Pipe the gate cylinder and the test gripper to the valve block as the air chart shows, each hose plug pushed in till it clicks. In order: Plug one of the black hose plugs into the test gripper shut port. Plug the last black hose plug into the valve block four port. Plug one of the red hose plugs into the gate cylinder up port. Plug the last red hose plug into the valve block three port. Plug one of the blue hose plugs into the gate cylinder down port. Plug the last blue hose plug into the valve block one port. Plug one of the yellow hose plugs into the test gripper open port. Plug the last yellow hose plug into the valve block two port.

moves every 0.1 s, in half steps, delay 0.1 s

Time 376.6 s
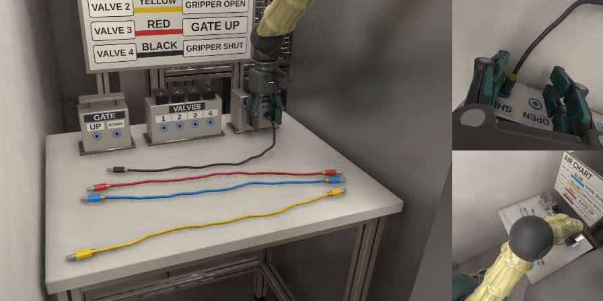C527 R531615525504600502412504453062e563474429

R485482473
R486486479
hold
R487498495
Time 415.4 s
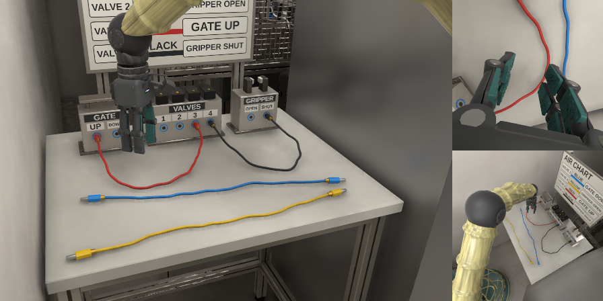C527 R454603458501600500479500402046e543479412

R438516412498448500500
R455532438498462500500
R474542465500478502500
R490532483
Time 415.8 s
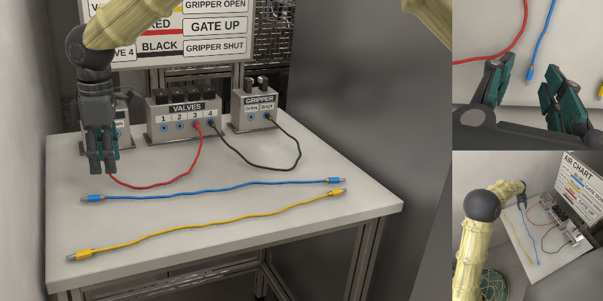C527 R441607440501600501516500401046e536483409

R497510494498498500500
hold
hold
R500500500
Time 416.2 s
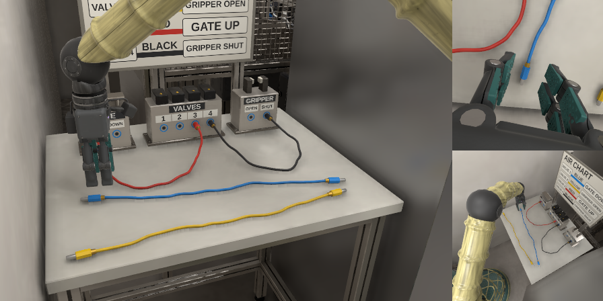C527 R439611438500600500520500402046e535486409

hold
R500514500500500502479
R500540500
R502556500500498500500
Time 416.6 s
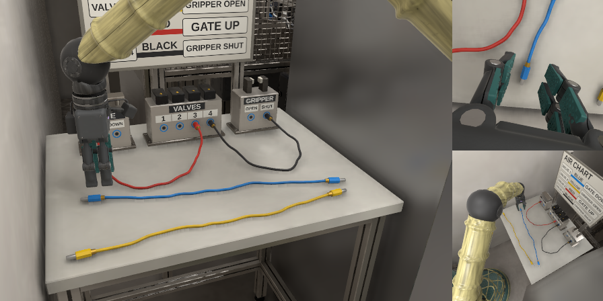C527 R439612438500600500520500402043e534486409

R500554500
R500540500
R500526500
R500514498
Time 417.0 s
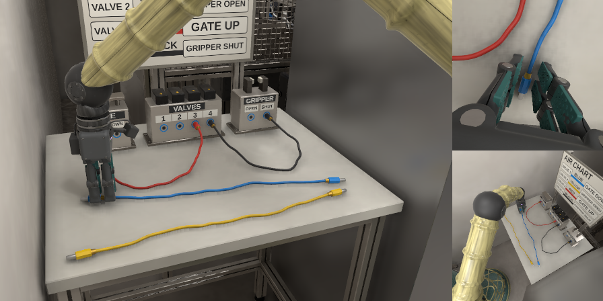C527 R439623438500600500521500402025e531492411

R502506498
hold
hold
R502504498500500500490
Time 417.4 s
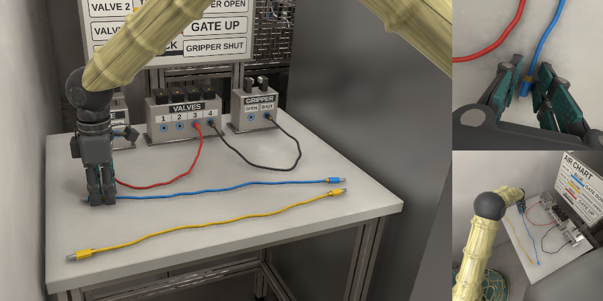C527 R439624438500600500521500402025e530492411

R500504498500500500490
R500504498500500498480
R500504500
R500504500
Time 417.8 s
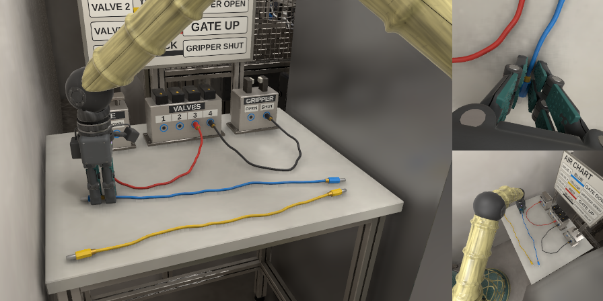C527 R439624438500600500521500402013e530492411

hold
hold
R500504500500500500500
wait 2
R500474500500508500500
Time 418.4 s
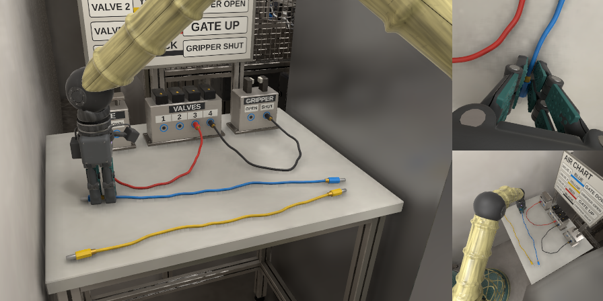C527 R439624438500600500521500402012e530492411

R500446500500518500500
R500432504500532500500
R503436512500546500500
R505448528500550498500
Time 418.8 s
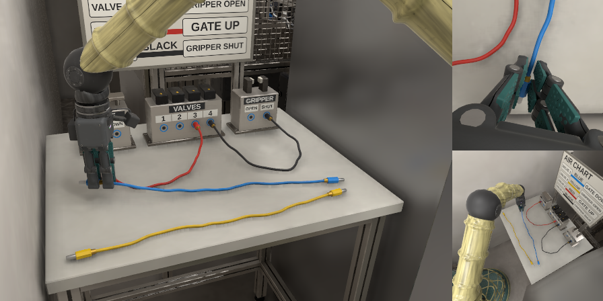C527 R440614439499600500502500400012e532487408

R507460542500552498500
R508472551500552500500
R508482557500550500500
R510492559500550500500
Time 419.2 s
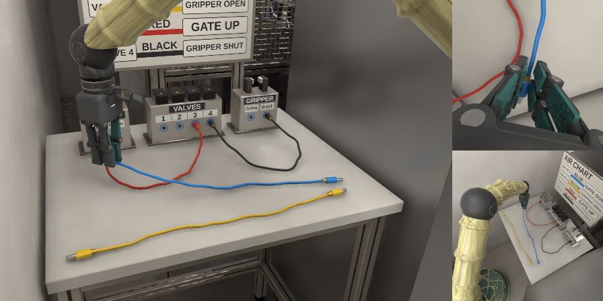C527 R441606448500600500464500407012e533484405

R509496561500552500500
R508500559500552500500
R504504560502552500500
R503512560502552500500
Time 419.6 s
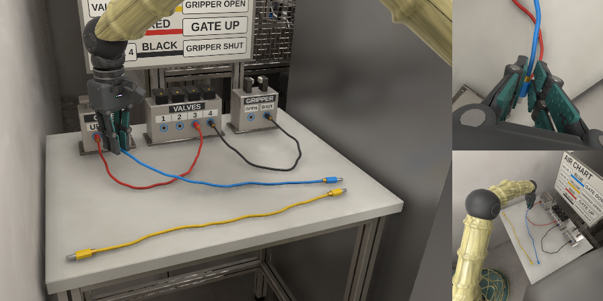C527 R443605462500600499431500428012e532487407

R496518559502550500500
R490528553500546500500
R485532550500540500500
R483526548502524500500
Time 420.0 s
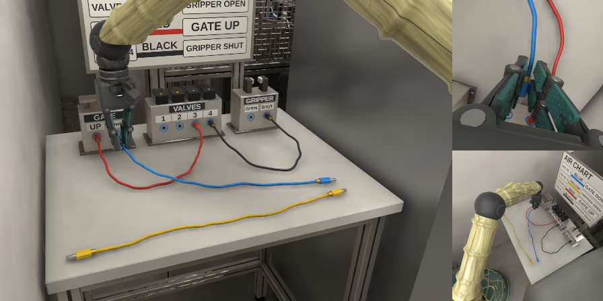C527 R441610474500600500410500457012e527495410

R483516544
R489506527
hold
hold
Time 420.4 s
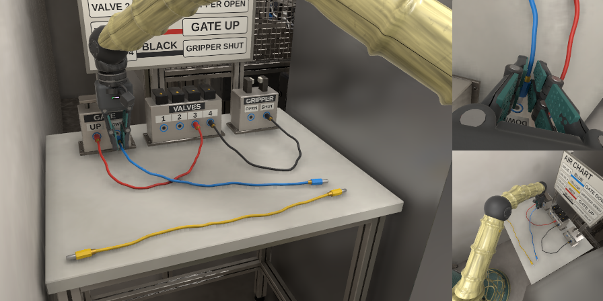C527 R439613482500600500407500464012e524504414

hold
hold
hold
R499500508
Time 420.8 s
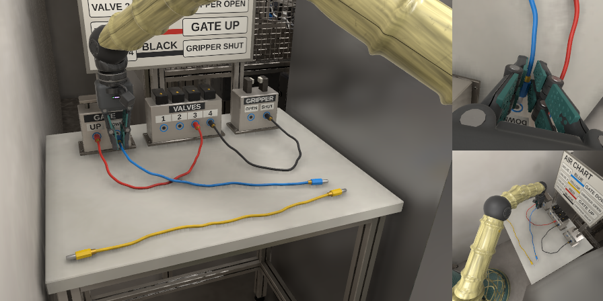C527 R439613482500600500407500464012e524504414

R496500515
R494504517
R494506515
R493502511
